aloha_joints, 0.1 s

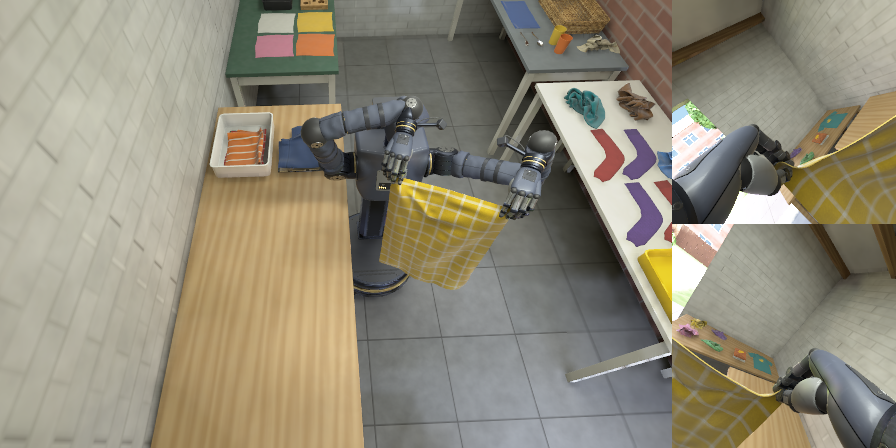R joints 158 16 -84 96 90 -114 87, 359 -53 554, 47 -17 -86, 81 -30 50, 0, tips 14 45 124, 23 52 126, 4 53 127, -13 47 122, -28 49 109. L joints 116 50 -48 87 91 -85 14, 501 238 555, 44 -26 -86, -74 44 -51, 0, tips 14 -44 123, 22 -54 126, 4 -55 125, -13 -48 122, -28 -51 109. Torso joints 587. Base. Camera 1053 -275 1423, -53 2 -85, 5 100 -1
[2.018, 0.880, -0.846, 1.523, 1.588, -1.488, 0.247, 0.00, 0.014, -0.044, 0.123, 0.022, -0.054, 0.126, 0.004, -0.055, 0.125, -0.013, -0.048, 0.122, -0.028, -0.051, 0.109, 2.759, 0.286, -1.471, 1.673, 1.566, -1.997, 1.520, 0.00, 0.014, 0.045, 0.124, 0.023, 0.052, 0.126, 0.004, 0.053, 0.127, -0.013, 0.047, 0.122, -0.028, 0.049, 0.109, 0.587, 0.000, 0.000, 0.000]

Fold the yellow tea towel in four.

[2.021, 0.878, -0.846, 1.527, 1.587, -1.490, 0.252, 0.00, 0.017, -0.056, 0.118, 0.020, -0.045, 0.122, 0.004, -0.051, 0.123, -0.013, -0.048, 0.122, -0.028, -0.051, 0.109, 2.761, 0.292, -1.469, 1.679, 1.569, -2.000, 1.521, 0.00, 0.017, 0.063, 0.117, 0.020, 0.038, 0.121, 0.005, 0.045, 0.123, -0.013, 0.048, 0.122, -0.027, 0.049, 0.109, 0.587, 0.000, 0.000, -0.002]
